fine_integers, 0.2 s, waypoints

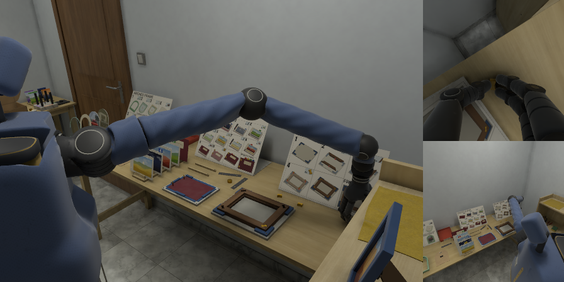R 35 -1188 22, -1 0 -100, -7 100 0, 7, tips 0 -16 176, 15 14 178, -15 14 178. Base. Camera -906 -435 874, 90 -17 -41, -20 -98 -4
3479,-118784,2244,1155,-31327,-63,712,0,-1562,17635,1517,1416,17755,-1517,1385,17794,0,0,0

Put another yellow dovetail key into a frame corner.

3469,-118814,2303,1158,-31331,-71,0,0,-1227,17519,1517,1178,17667,-1517,1080,17680,0,-4,3
